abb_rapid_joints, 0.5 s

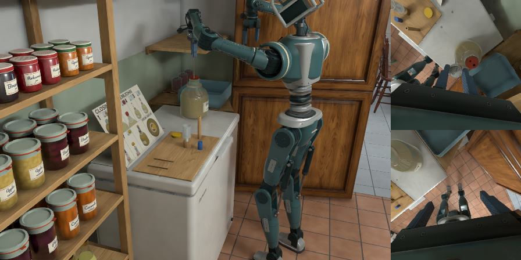R joints 124 34 -92 98 -59 102 -112, 399 -120 444, 0 0 -100, 0 -100 0, 110. L joints 111 36 -91 73 103 -106 96, 531 233 396, -1 0 -100, 84 -54 -1, 30. Torso joints 502. Base. Camera -842 1729 817, 62 -68 -40, -74 -67 0
T_ROB_R: MoveAbsJ [124.0,33.5,-91.6,98.5,-59.1,102.4,-112.0], vmax, fine, tool0;
T_ROB_R: g_MoveTo 110.0;
T_ROB_L: MoveAbsJ [110.8,36.1,-91.2,72.8,103.4,-106.1,96.0], vmax, fine, tool0;
T_ROB_L: g_MoveTo 29.8;
Set_torso [502.4];
Set_base [0.0,0.0,0.0];

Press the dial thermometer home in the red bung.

T_ROB_R: MoveAbsJ [124.0,33.5,-91.5,98.4,-59.0,102.5,-112.1], vmax, fine, tool0;
T_ROB_L: MoveAbsJ [110.1,25.3,-92.0,57.9,102.2,-105.4,91.5], vmax, fine, tool0;
T_ROB_L: g_MoveTo 19.6;
Set_torso [501.4];
